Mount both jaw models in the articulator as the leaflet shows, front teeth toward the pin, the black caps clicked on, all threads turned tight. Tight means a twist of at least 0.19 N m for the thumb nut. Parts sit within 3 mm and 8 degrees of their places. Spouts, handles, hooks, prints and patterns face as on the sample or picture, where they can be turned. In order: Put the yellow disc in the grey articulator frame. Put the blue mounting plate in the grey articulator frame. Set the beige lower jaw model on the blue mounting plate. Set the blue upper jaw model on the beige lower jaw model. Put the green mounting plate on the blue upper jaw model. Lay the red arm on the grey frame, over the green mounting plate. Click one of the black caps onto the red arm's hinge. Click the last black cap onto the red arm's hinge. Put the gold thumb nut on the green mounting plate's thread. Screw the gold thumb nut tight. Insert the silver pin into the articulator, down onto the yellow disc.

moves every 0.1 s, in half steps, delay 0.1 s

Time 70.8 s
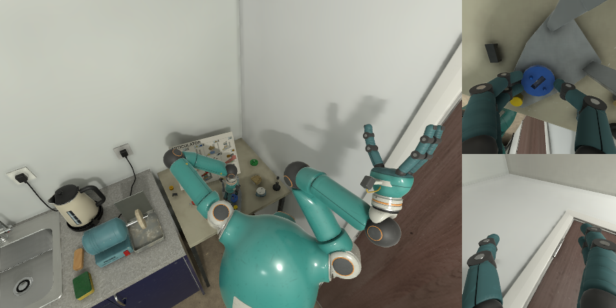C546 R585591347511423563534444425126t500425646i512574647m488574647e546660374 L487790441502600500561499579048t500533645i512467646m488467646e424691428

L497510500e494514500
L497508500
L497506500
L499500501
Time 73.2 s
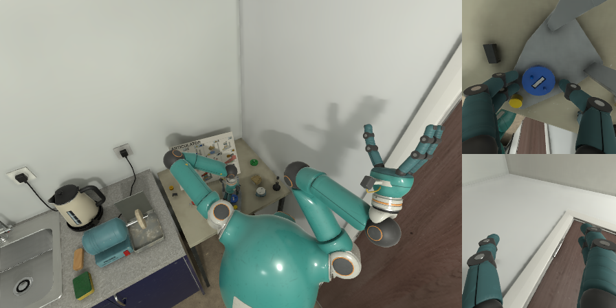C546 R585591347511423563534444425126t500425646i512574647m488574647e546660374 L487790441502600500561499579064t500541645i512459646m488460646e423692428

L517466502500502500500t500502500i500498500m500498500
L537464507500506500500
L556468514500508500500e549476530
L574478526500510500500e569478543
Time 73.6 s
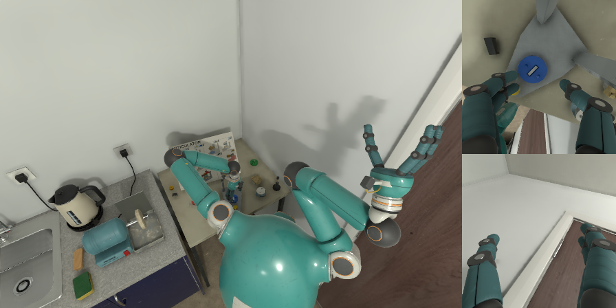C546 R585591347511423563534444425126t500425646i512574647m488574647e546660374 L492784442502600500563499577067t500543645i512458646m488459646e425690428

L586486534501514501500
L588492544501516501500
L582492555500516500500
L570494568500514500500
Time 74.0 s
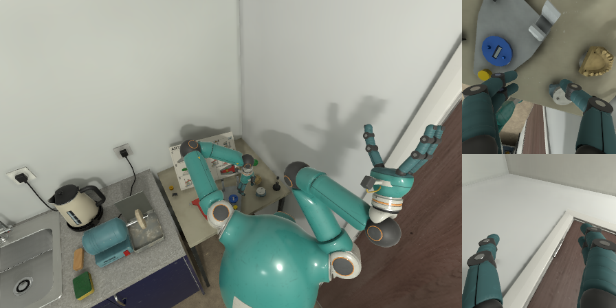C546 R586591347512423563534444425126t500425646i512574647m488574647e546660374 L510781450500600500571499570068t500543645i512458646m488458646e442687438

L559494577500514500500
L548498581500514500500e559512522
L538504577500514500500
L526508563503510500500
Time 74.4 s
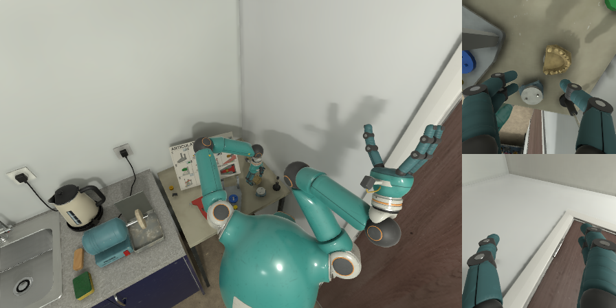C546 R585591347512423563534444425126t500425646i512574647m488574647e546660374 L522780467500600500578500562068t500543645i512458646m488458646e456689444

R500500500 L516510548503506500500
L507512528501504499500
L503510511
hold
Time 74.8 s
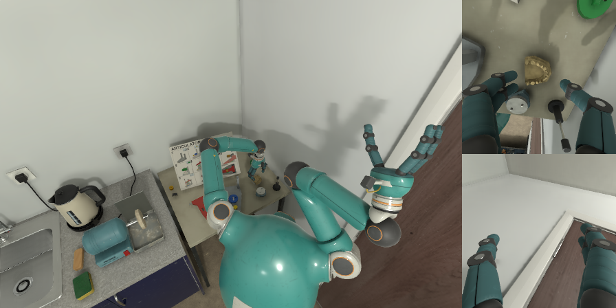C546 R586591347511423563534444425126t500425646i512574647m488574647e546660374 L525782475500600500581500559068t500543645i512458646m488458646e462694447

hold
hold
L497506500
L497514500500502500500
L497524503
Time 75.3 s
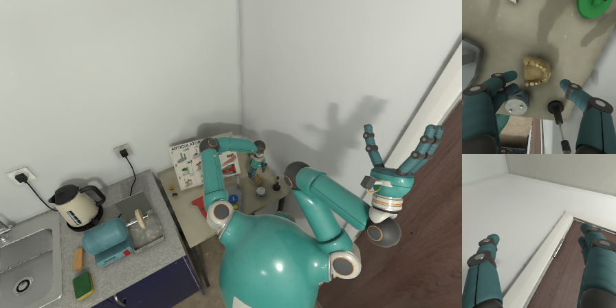C546 R586591347511423563534444425126t500425646i512574647m488574647e546660374 L525783475501600500581499559068t500543645i512458646m488458646e462694447

L497530503500502503500
L499534501500502503500
L499530501500502500500
L499526501
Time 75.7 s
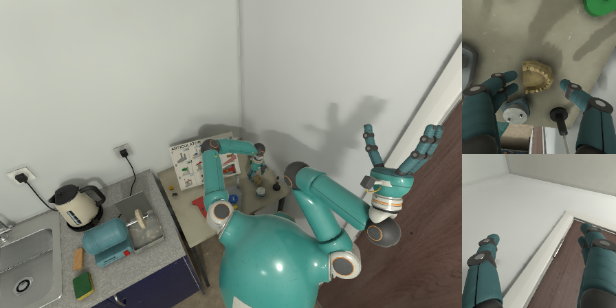C546 R586591347511423563534444425126t500425646i512574647m488574647e546660374 L525790476499600500582500557068t500543645i512458646m488458646e464698448

L497522500
L500516500
L500508500
hold
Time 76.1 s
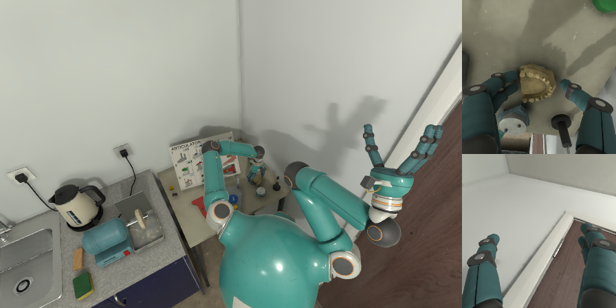C546 R585591347511423563534444425126t500425646i512574647m488574647e546660374 L525793476500600500582500557068t500543645i512458646m488458646e464700449

hold
Lt500496500i500504500m500504500
Lt500495500i500505500m500505500
Lt500495500
Lt500495500i500505500m500505500
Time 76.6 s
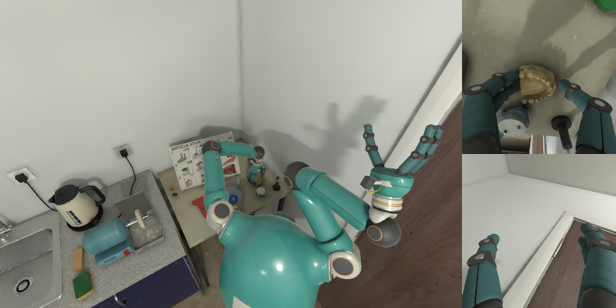C546 R586591347511423563534444425126t500425646i512574647m488574647e546660374 L525794476500600500582500557063t500540645i512460646m488461646e464700449

Lt500495500i500505500m500505500
Lt500495500m500505500
Lt500499500i500505500m500501500
Lt500492499i500505500m500505500
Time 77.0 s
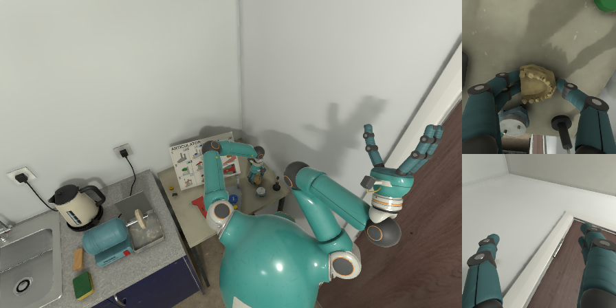C546 R586591347511423563534444425126t500425646i512574647m488574647e546660374 L525794476500600500582500557054t500536646i512465646m488465646e464700449

Lt500484496i500511498m500512498
Lt500476494i500516497m500517497
Lt500478494
Lt500478494i500517497m500519496
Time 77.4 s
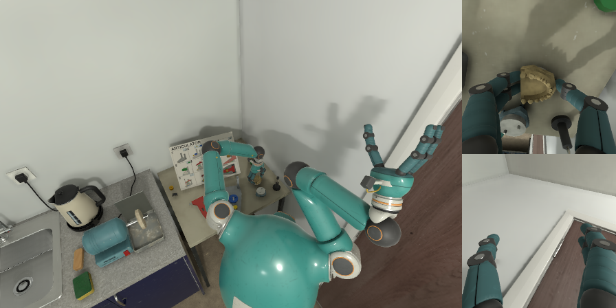C546 R586591347511423563534444425126t500425646i512574647m488574647e546660374 L525794476500600500582500557050t500533645i512466646m488466646e464700449

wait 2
L501494499500502500500t500478494m500519496
L500488497500504500500
L496478493500514500500
L493472488500526500500
